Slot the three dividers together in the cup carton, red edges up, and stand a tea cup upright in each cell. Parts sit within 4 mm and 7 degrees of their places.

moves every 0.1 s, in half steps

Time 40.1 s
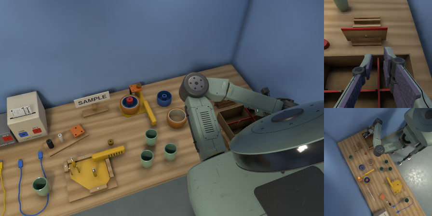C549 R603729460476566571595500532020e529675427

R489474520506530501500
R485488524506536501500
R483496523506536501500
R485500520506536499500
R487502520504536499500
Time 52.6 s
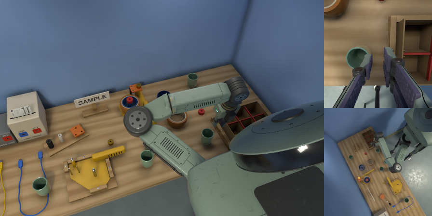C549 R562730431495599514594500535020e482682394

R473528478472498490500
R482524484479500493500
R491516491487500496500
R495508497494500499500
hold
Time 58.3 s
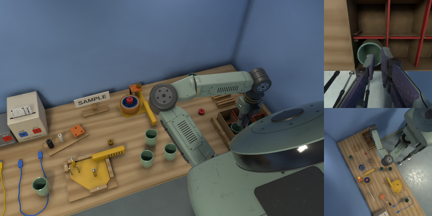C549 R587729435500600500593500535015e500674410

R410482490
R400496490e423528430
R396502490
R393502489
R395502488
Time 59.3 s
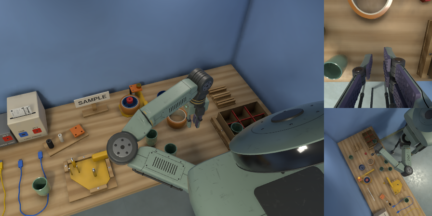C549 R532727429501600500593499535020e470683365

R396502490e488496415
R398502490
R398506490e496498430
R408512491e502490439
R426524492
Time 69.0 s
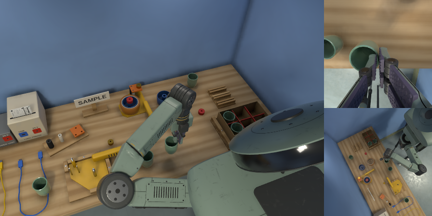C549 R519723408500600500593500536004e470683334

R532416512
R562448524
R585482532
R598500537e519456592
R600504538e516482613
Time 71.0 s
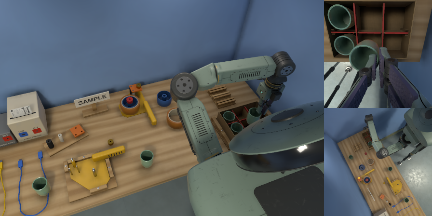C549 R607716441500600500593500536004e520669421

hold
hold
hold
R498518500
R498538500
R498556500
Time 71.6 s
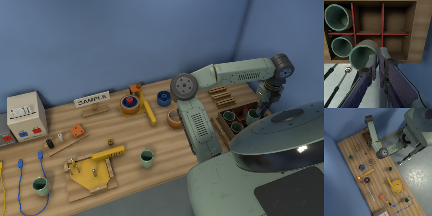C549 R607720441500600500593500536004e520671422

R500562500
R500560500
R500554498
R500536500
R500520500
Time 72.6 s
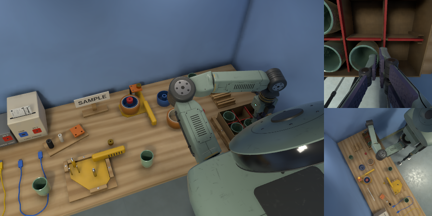C549 R607736441500600500593500536006e519677424

R500492500e500504502
R500472500500500500500
R483460494500500500512
R453458482
R425470472
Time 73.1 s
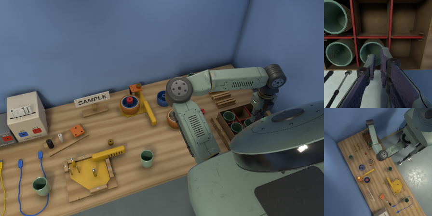C549 R602729440500600500594500535012e514675421

R410488466
R400498464e409520440
R400500462
R400502462
R400502462
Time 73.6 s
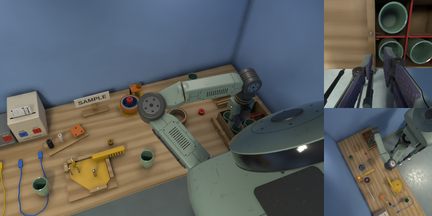C549 R576727430500600501594499535020e491679403

R400502462
R400500464e431516397
R400500462e439506383
R400502462e449510382
R400502464e460502372
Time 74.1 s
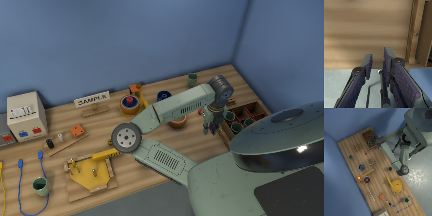C549 R549727419500600501594499535020e473684374

R398500464e472490361
R402500463e485492367
R400500462e496496369
R400502462e505502376
R400500464e514498383
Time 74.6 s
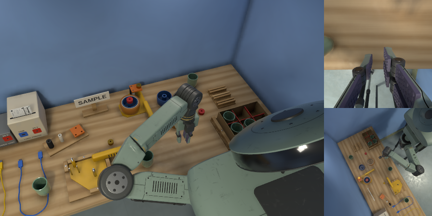C549 R521728409501600500594499535020e469683337

R402502465e520500396
R400504464e527494403
R410516466e527496421
R432528475e518506445
R455532484e508518469
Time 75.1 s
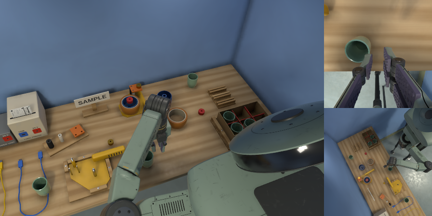C549 R497731400501600500594499535020e475684313

R475524491
R489514495
hold
hold
hold
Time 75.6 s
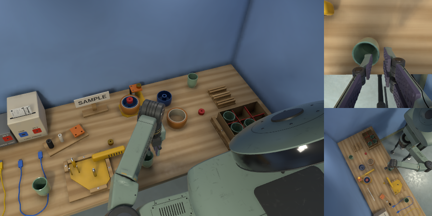C549 R494735398500600500594500535020e475687311

R498516502
R498530502500500500480
R500524502
R500510500
hold
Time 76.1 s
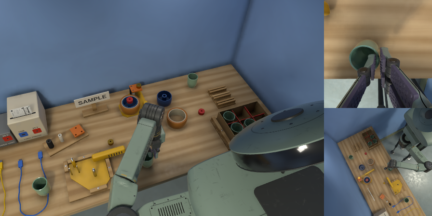C549 R494739399500600500594500535004e475689311

R500500500
hold
hold
hold
hold
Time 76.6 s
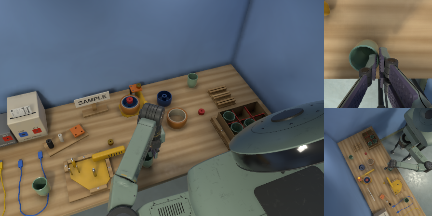C549 R494739399500600500594500535003e475689311

R500480500
R500458500
R500432500
R502412502
R516406510
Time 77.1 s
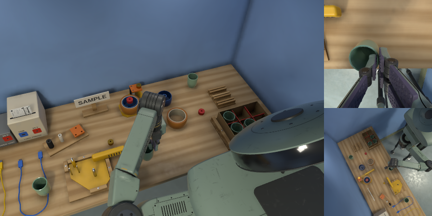C549 R494722399500600500594500535003e476682312

R535420519
R561454534
R585484545
R596500551e493462580
R594502551e485486597
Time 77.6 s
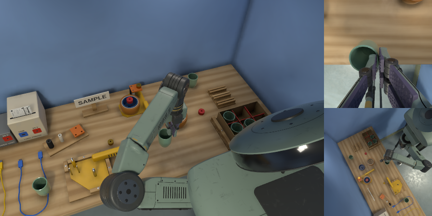C549 R514714410499600500594501535003e476669327

R596504553e487494607
R594504551e492500614
R596502551e500496617
R594502551e509500620
R594502553e514512627
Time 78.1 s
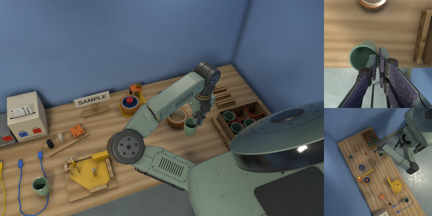C549 R540715424499600500594501535003e475667359

R592504552e525512624
R594504551e540498614
R594502551e548506612
R594502551e555504603
R594504553e563510604
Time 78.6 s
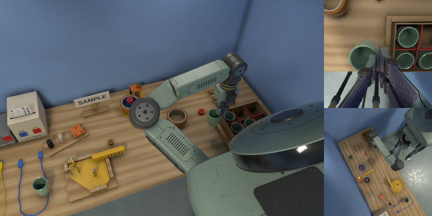C549 R566716438500600499594501535003e487668391

R594502553e569514599
R594502551e575508586
R594502551e579496572
R592502550
R583502547
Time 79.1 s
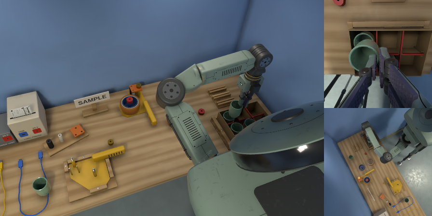C549 R592716452500600499594501535003e508669414

R570502541
R549500530
R527500518
R509500509
hold
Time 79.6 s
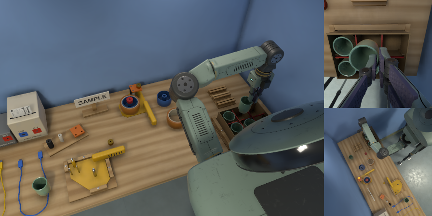C549 R601717458500600500594500535003e520668421

R498498500
hold
hold
R500500500
R500510500
R500526498
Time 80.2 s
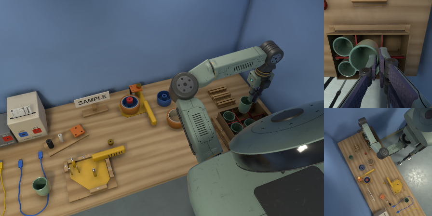C549 R601717457500600500594500535003e519669421

R500544498500498500500
R500558500
R500564500
R500560500
R500546500
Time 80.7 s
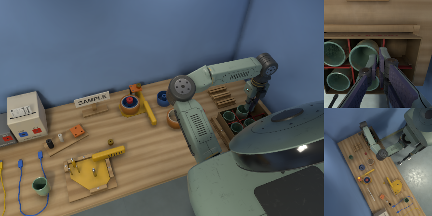C549 R601732457500600500593500536003e518675423

R500528500
R500514498
hold
hold
R500502500500500500510
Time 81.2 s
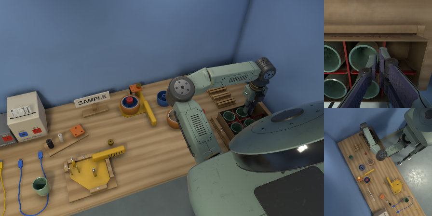C549 R601736457500600500593500536003e517676423

R500502500500500500503
R500492500
R500474502
R490460512500506500512e497494496
R471458526500518500500
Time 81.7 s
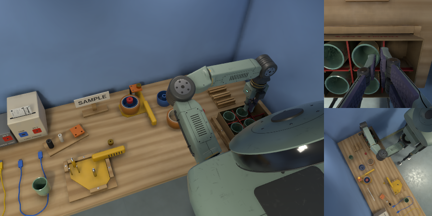C549 R600731458500600500594500534009e517675423

R456468543500526500500
R445486554500532500500
R442498561500534500500
R440502561500536500500
R441502557500536500500
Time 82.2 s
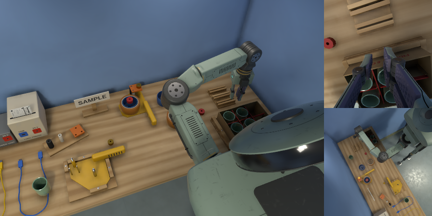C549 R586727472500600500600500506020e512678421

R440500559500536502500
R442500559500534502500
R442500559502536500500
R440502561502536500500
R442500559502534502500
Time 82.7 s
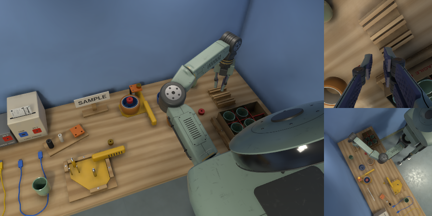C549 R570728488501600500596499472020e511682422

R442500561502536502500
R444500558500536500500
R442504559500536500500
R443508556502536502500
R449518552502536502500
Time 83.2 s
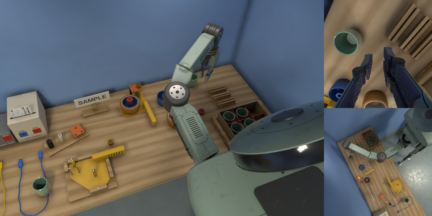C549 R553728504500600499582499442020e515685425

R459528542502532500500
R472530530502524500500
R484522516502514502500
R493512507502508502500
hold
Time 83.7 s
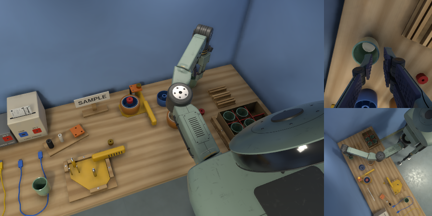C549 R546734511500600500569500427020e518689427

hold
hold
R502516502
R505530503500500500480
R502526502
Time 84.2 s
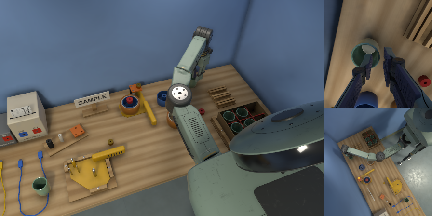C549 R547738512500600500569500427020e517690427

R502510500
hold
hold
hold
hold
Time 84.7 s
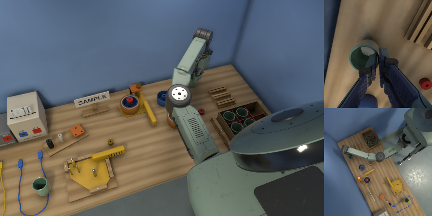C549 R547739512500600500569500427004e517691427

R500500500
hold
hold
R500482500
R500458500
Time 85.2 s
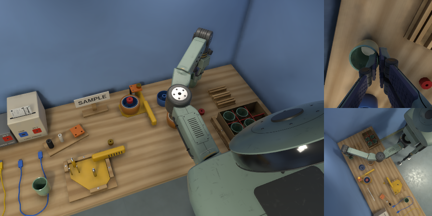C549 R547738512500600500569500427003e517690427

R500428500
R502412498
R514408488500502500500
R531416475500504500500
R554450456500510502500
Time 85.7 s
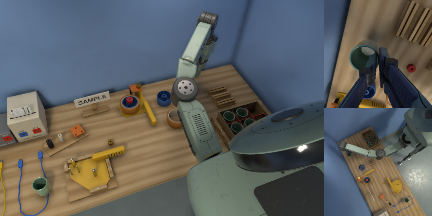C549 R550716509500600501568500426003e522679426

R574486439498514500500
R579502432498514500500
R581504430498512498500
R583504430500514498500
R583506430500514498500e498506502
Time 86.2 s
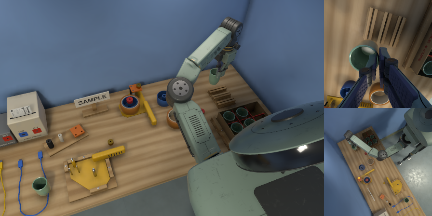C549 R572714491500600501557501418003e517677423

R581506430498514500500
R583506432498514498500
R585504429498514498500
R583504430498514500500
R581502432500514500500
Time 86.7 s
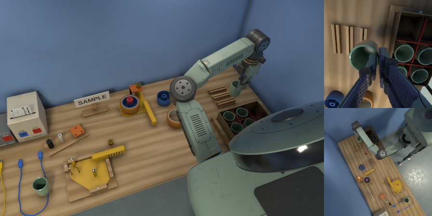C549 R594716472499600500546500411003e521677425

R583504432500514498500
R574502437500512498500
R561502449498510500500
R543502464498506500500
R525502478500504498500
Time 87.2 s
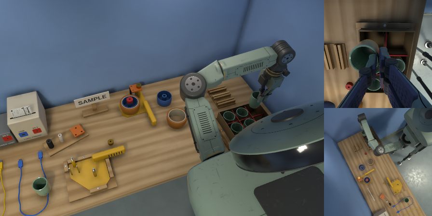C549 R612716457499600500537500407003e530675428

R511500490
hold
hold
hold
R500518500
